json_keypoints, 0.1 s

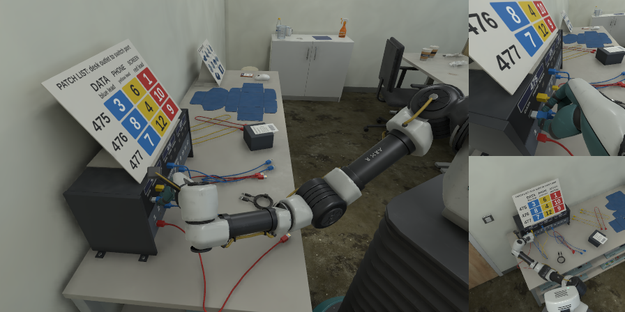R 614 -457 179, 52 -44 -73, -58 -81 7, 2, tips 14 35 125, 16 60 126, 7 45 64, -10 43 57, -22 42 52. Base. Camera 672 86 683, -37 -72 -58, -89 46 0
{"arm": {"points": [551.4, -404.6, 266.5, 620.5, -447.8, 177.8, 607.7, -466.0, 179.4], "thumb": [13.9, 35.1, 124.5], "index": [16.3, 59.6, 125.7], "middle": [6.7, 45.1, 63.9], "ring": [-10.2, 42.7, 56.5], "little": [-21.7, 41.8, 51.5]}, "base": [0.0, 0.0, 0.000]}

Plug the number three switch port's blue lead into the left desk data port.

{"arm": {"points": [551.8, -405.1, 267.4, 620.5, -449.1, 178.8, 608.8, -465.7, 180.3], "thumb": [15.0, 42.3, 122.5], "index": [17.3, 51.5, 123.3], "middle": [6.6, 45.1, 63.2], "ring": [-10.6, 42.2, 56.1], "little": [-21.2, 41.8, 51.6]}, "base": [0.2, -0.2, 0.000]}
